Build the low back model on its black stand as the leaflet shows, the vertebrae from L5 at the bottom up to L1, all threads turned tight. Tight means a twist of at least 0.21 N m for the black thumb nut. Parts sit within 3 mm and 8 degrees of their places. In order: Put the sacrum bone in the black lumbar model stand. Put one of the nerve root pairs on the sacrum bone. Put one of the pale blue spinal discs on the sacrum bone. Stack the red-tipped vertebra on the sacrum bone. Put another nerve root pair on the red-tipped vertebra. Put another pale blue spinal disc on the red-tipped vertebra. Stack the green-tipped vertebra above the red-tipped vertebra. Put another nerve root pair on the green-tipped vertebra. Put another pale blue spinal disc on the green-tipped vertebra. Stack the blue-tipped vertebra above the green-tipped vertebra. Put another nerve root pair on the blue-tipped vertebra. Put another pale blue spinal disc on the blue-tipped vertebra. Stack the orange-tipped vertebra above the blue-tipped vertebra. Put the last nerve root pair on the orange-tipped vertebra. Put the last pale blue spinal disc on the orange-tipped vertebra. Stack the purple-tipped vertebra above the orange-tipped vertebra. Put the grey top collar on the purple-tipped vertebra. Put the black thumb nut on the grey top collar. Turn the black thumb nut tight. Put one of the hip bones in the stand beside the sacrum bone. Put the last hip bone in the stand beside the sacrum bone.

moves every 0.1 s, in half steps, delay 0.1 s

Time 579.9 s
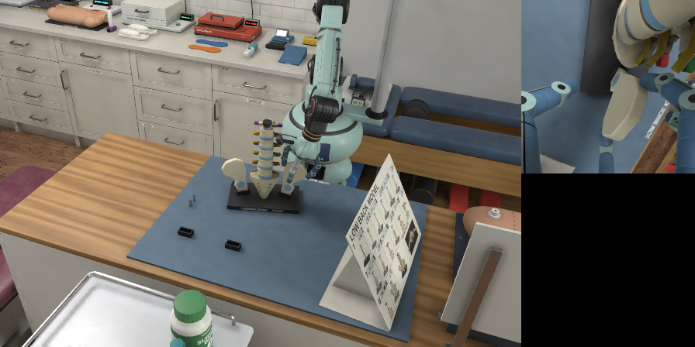C535 R536725578474596509540503592077t500456646i543521647m457521647e562609639

hold
R502500498m508499499
hold
hold
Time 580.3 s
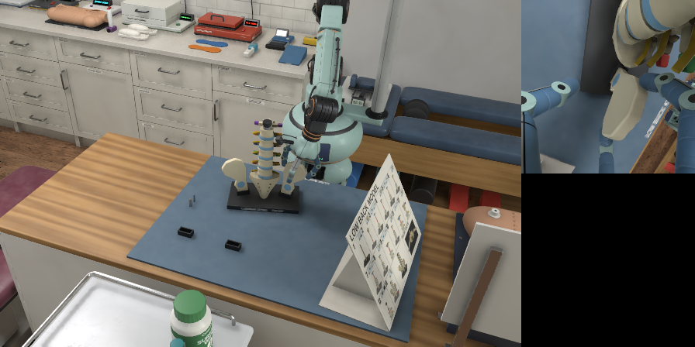C535 R536725578475596509540502592077t500456646i543521647m458521647e562609639

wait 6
Rt500499500i493500499m507499499
Rt500496501i497502500m503502500
Rt500494501i499503500m500503500
R500500498t500494500i500503500m499504499
Rt500495500i501504500m497504499
